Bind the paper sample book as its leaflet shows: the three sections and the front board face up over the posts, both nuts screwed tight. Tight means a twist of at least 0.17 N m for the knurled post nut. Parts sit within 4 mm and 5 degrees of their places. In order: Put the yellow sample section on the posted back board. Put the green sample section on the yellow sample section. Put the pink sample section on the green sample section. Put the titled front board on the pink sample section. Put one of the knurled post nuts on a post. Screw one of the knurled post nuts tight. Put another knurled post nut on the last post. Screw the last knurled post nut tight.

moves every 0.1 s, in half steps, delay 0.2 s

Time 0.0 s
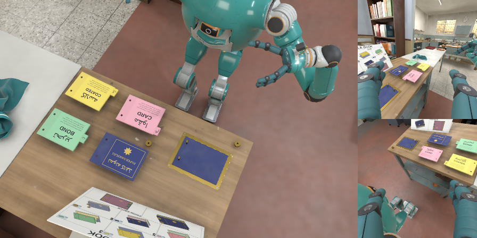C565 R477717470520573435402511483126t500425646i512574647m488574647e416726526 L569705395401506489489499599126t500575645i512426647m488426647e650772410

hold
B505499500
B517498500
B532496500
B545494499
B551492499
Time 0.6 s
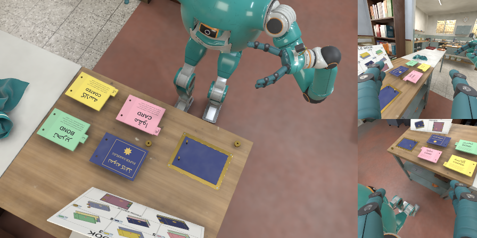C565 R475716467520573435402511483126t500425646i512574647m488574647e414726524 L568705392401506489489500599126t500575645i512426647m488426647e649772407

B550493499
B543494500
B531496500
B515498500
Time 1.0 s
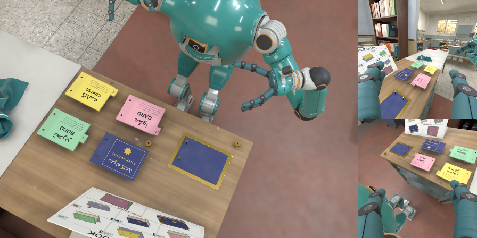C565 R463717447520573435402511483126t500425646i512574647m488574647e403726506 L555705371401507490490499599126t500575645i512426647m488426647e638772389

hold
hold
hold
hold
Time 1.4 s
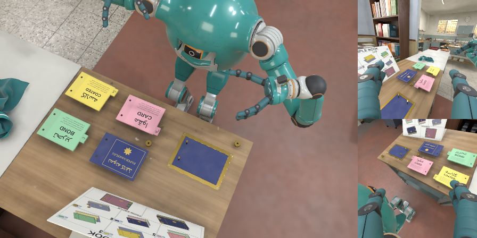C565 R460717442520573435402511483126t500425646i512574647m488574647e399726498 L552705366401506490490499599126t500575645i512426647m488426647e633772381

hold
hold
hold
hold
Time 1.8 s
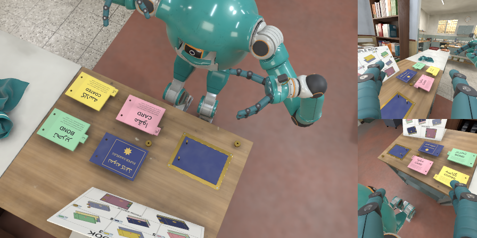C565 R460717442520573435402511483126t500425646i512574647m488574647e399726499 L552705367401506490490499599126t500575645i512426647m488426647e633772382

R491510491501494502500
R480520479505486504500
R465534464507478510500
R452546453509470513500
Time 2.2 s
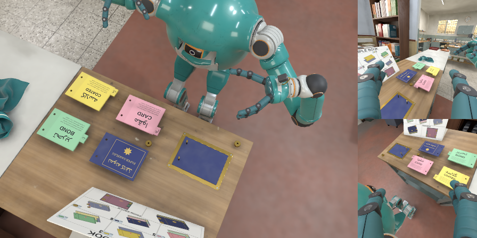C565 R459718441521574436403510479126t500425646i512574647m488574647e399727498 L552705367401506490490499599126t500575645i512426647m488426647e633772382

R446554445510466515500
R445556443510466515500
R445554443510466515500
R445554443510466515500
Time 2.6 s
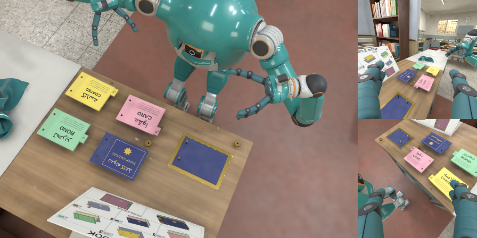C565 R449729431528581448410504458126t500425646i512574647m488574647e398737496 L552705367401507490490499599126t500575645i512426647m488426647e633772382

R445556443511466517500
R445554443511464517500
R445554443510464515500
R445554443508466516500
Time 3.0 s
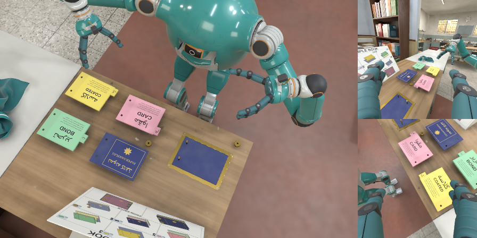C565 R437742419531588465424500434126t500425646i512574647m488574647e398738494 L552705367401507490490499599126t500575645i512426647m488426647e633772382

R448554444508466516500
R451550447510468515500e498482445
R462538459507476512500e499494455
R473522476503486510500
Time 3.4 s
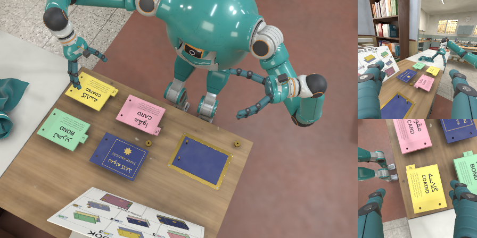C565 R425754408529594481446500416126t500425646i512574647m488574647e397732487 L552705367401507490490499599126t500575645i512426647m488426647e633772382

R487510489502494504500
hold
hold
R500500500499500503500
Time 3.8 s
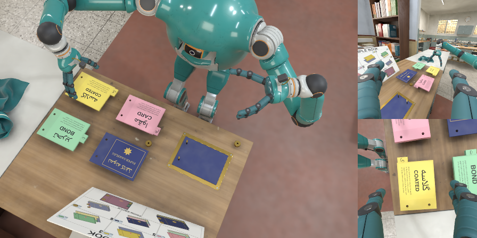C565 R421759403526596487454501411126t500425646i512574647m488574647e397733479 L552705367401506490490499599126t500575645i512426647m488426647e634772381

hold
hold
R500508500
R503522501
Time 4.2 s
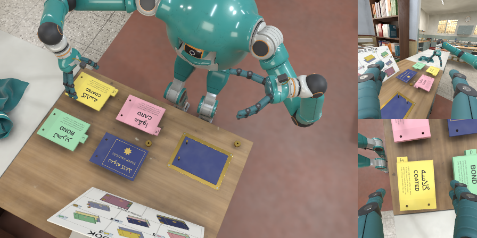C565 R421759403525596487454500411126t500425646i512574647m488574647e397733479 L552705367401506490490499599126t500575645i512426647m488426647e633772381

R507540501500498500500
R509552500
R507552501
R504546500500498500500
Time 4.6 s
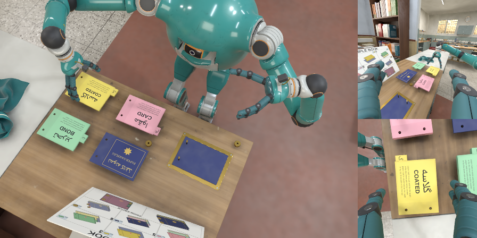C565 R422765403525596487455500411126t500425646i512574647m488574647e397734480 L552705367401506490490499599126t500575645i512426647m488426647e633772381

R504540498
R502534499
R500522500
R498514501
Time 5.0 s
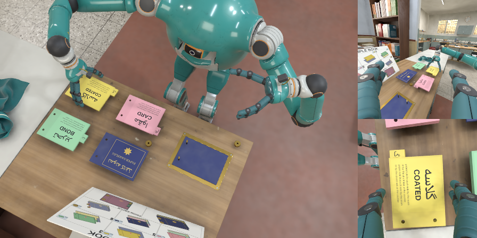C565 R423775403525596488456500410126t500425646i512574647m488574647e397738482 L552705367401506490490499599126t500575645i512426647m488426647e633772381

hold
R500502500
hold
hold
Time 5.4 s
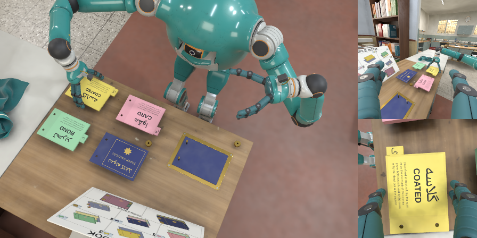C565 R423778403525596488456500410126t500425646i512574647m488574647e397740482 L552705367401506490490499599126t500575645i512426647m488426647e633772381

R502500499t500502501i500499501m500499501
R503500501t500509503i500493502m500493502
R503500501t500507500i500493500m500493500
Rt500509501i500496501m500496501
Rt500512502i500491502m500491502
Rt500524504i500482504m500482504
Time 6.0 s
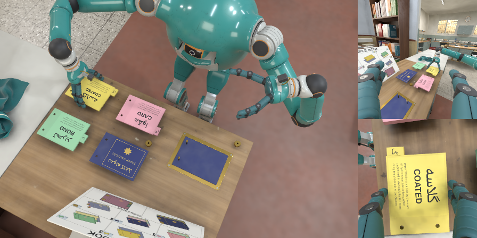C565 R423778403525596488456500410120t500432648i512568648m488568648e397740482 L552705367401506490490499599126t500575645i512426647m488426647e633772381

Rt500528504i500476504m500475504
Rt500528503i500476503m500475503
R500492500t500530502m500475503
R504478498
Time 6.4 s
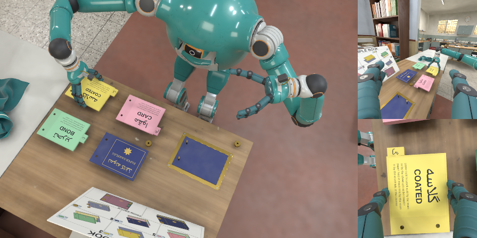C565 R423778403525596488456500410114t500435648i512566649m488566648e397740482 L552705367401506490490499599126t500575645i512426647m488426647e633772381

R515462490m500477503
R530454480
R550462467
R569476454
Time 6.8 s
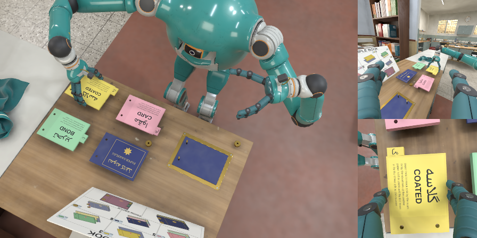C565 R424773402525596487456500410113t500435648i512565649m488565648e397739480 L552705367401506490490499599126t500575645i512426647m488426647e633772381

R578490447
R583496442e519502417
R583498442e524494417
R581500443499500498500
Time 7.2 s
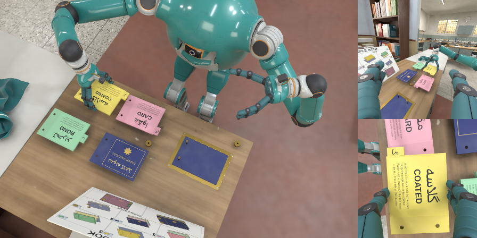C565 R438768393525596488456500410113t500435648i512565648m488565648e399741465 L552705367401506490490499599126t500575645i512426647m488426647e634772381

R583502442
R583498442499498498500
R583500442
R581500443
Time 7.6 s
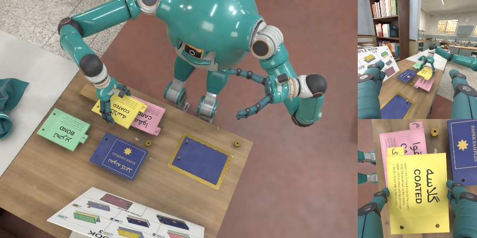C565 R457767380525596488456500410113t500435648i512565648m488565648e406742446 L552705367401506490490499599126t500575645i512426647m488426647e633772382

R581500443500500500500
R583500442
R583498442
R583498442499498498500
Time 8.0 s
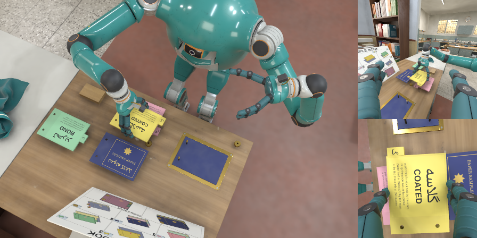C565 R475767367525596488457500410113t500435648i512565648m488565648e418742428 L552705367401507490490499599126t500575645i512426647m488426647e633772382

R582500445
R582500445
R583498442
R583498442
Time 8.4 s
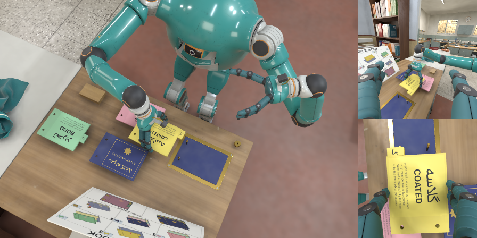C565 R493767354526596489458501409113t500435648i512565648m488565648e433740414 L552705367401507490490499599126t500575645i512426647m488426647e633772382

R579502444
R575504449
R565508456
R555512462
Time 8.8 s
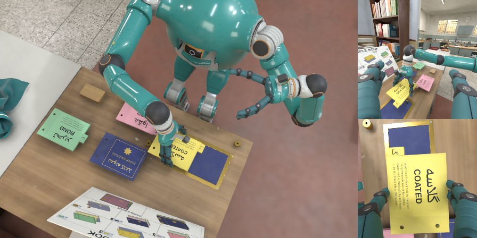C565 R511768342526596489458500409113t500435648i512565648m488565648e451735404 L552705367401507490490499599126t500575645i512426647m488426647e633772382

R538512473
R523508483
R511502492
hold
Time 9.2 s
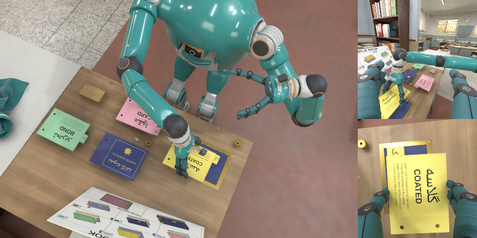C565 R523770333525596488458500409113t500435648i512565648m488565648e466732400 L552705366401506490490499599126t500575645i512426647m488426647e633772382

hold
hold
R502500504500498500500
R507500505
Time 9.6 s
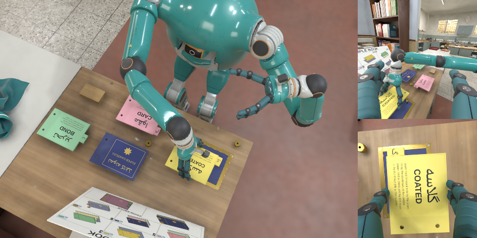C565 R525770332525596488458500409113t500435648i512565648m488565648e468732400 L552705367401506490490499599126t500575645i512426647m488426647e633772382

R516502512
R521504518
R521504518499498503500
R523502517
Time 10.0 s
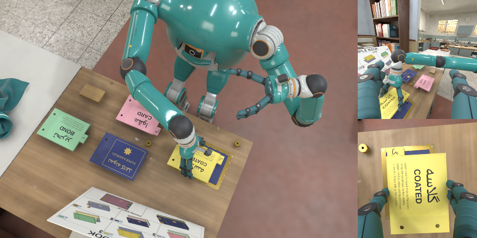C565 R527771334526596488459500409113t500435648i512565648m488565648e468732400 L552705367401506490490499599126t500575645i512426647m488426647e633772382

R519500515
R511502508
R505500504e504510500
Re503508501
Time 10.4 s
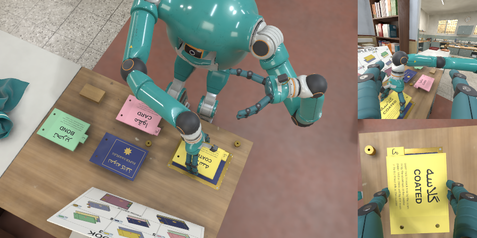C565 R531771338524596488460498408113t500435648i512565648m488565648e469733400 L552705367401506490490499599126t500575645i512426647m488426647e633772382

R500500500
hold
Rm500475503
R500502500
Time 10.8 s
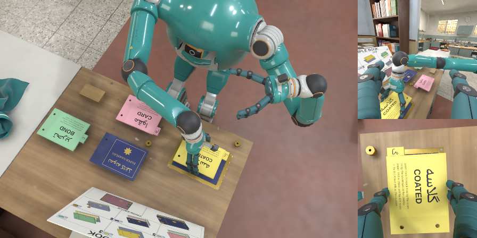C565 R532771338525596488460499408113t500435648i512565648m488565648e469734400 L552705367401506490490499599126t500575645i512426647m488426647e633772382

R502504499
R502508499
R500512500
R500516500
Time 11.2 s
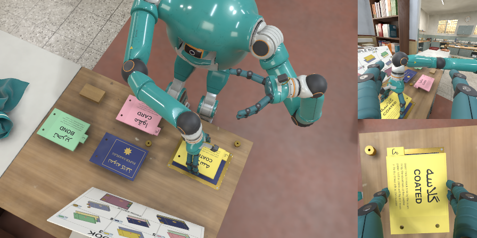C565 R532772338525596488460499408113t500435648i512565648m488565648e470735400 L552705367401506490490499599126t500575645i512426647m488426647e633772382

R500520500
R500522500
R498522501
R498518501
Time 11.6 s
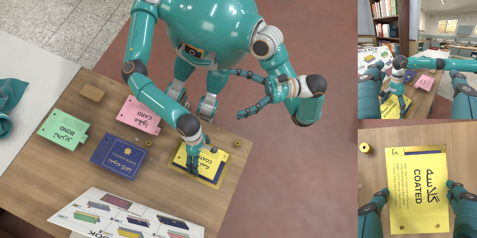C565 R532776338525596488460499408113t500435648i512565648m488565648e469737400 L552705367401506490490499599126t500575645i512426647m488426647e633772382

R500512500
hold
R500502500
hold
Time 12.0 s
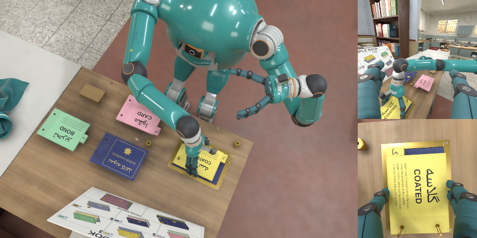C565 R532780338525596488460499408113t500435648i512565648m488565648e469739400 L552705367401506490490499599126t500575645i512426647m488426647e633772382

hold
Rt500515502i500489502m500488502 L511500494
R500500500t500501500i500499500m500500501 L524500490
R500486500t500499500i500502500m500502500 L539500484
R500468500t500498500i500503500m500503500 L552500479
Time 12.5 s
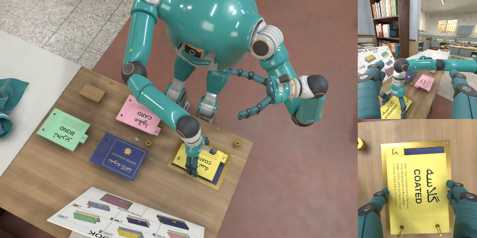C565 R532780338525596487460498408114t500435647i512565648m488566648e469739400 L554705366401506490490499599126t500575645i512426647m488426647e634772382

R497444499t500497501i500502501 L558500476
R488432502 L556500477
R461446507t500495499i500502499m500503499 L545500483
R432470513499500498500t500495498i500503498m500504499 L528500489
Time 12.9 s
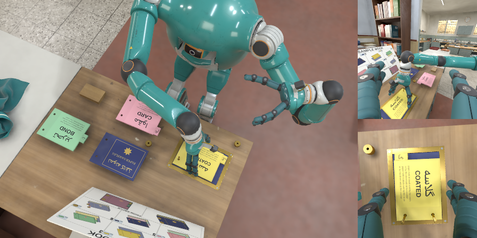C565 R531771338525596488460498408121t500431648i512569648m488569648e469735400 L565705361401506490490499599126t500575645i512426647m488426647e635774384

R411488516i500504498 L512500493
R398496518m500503499
R397500519e420520529
R397500519501500497500
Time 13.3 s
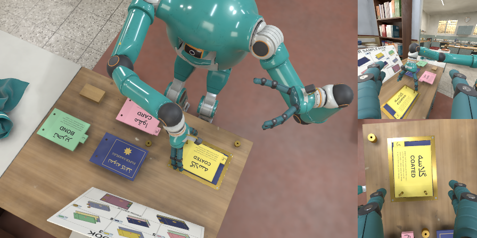C565 R515765341525596487460498409126t500426646i512572647m488573647e457733402 L571705359401506490490500599126t500575645i512426647m488426647e636774385

R396500517t500499500i500501500
R396500517499500498500
R397500519
R397500519
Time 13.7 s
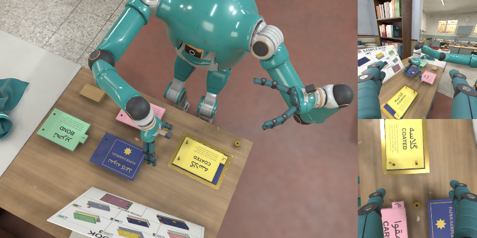C565 R492765345527595487459499409126t500425646i512574647m488574647e439737409 L571705359401506490490499599126t500575645i512426647m488426647e636774385

R397498519501500497500
R398500518
R396500517
R397500519500500500500
